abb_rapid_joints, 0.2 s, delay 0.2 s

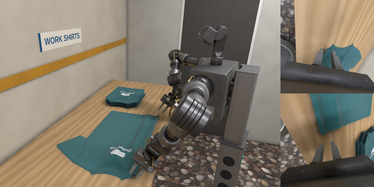R joints 95 22 -128 137 -62 -52 -87, 429 -171 49, 49 14 -86, 83 24 51, 25. L joints 53 111 -116 142 3 -40 3, 229 514 50, 49 14 -86, 83 24 51, 25. Torso joints 719. Base. Camera -197 1205 749, 48 -80 -35, -85 -52 3
T_ROB_R: MoveAbsJ [95.2,21.9,-127.7,137.3,-61.8,-52.3,-87.3], vmax, fine, tool0;
T_ROB_R: g_MoveTo 24.6;
T_ROB_L: MoveAbsJ [53.0,111.4,-116.3,141.9,3.3,-40.4,3.1], vmax, fine, tool0;
T_ROB_L: g_MoveTo 25.4;
Set_torso [719.2];
Set_base [0.0,0.0,0.0];

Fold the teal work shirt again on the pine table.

T_ROB_R: MoveAbsJ [104.4,29.2,-122.7,134.2,-60.2,-27.4,-97.6], vmax, fine, tool0;
T_ROB_R: g_MoveTo 38.6;
T_ROB_L: MoveAbsJ [39.7,116.5,-81.9,140.0,-31.0,-24.3,30.7], vmax, fine, tool0;
T_ROB_L: g_MoveTo 38.4;
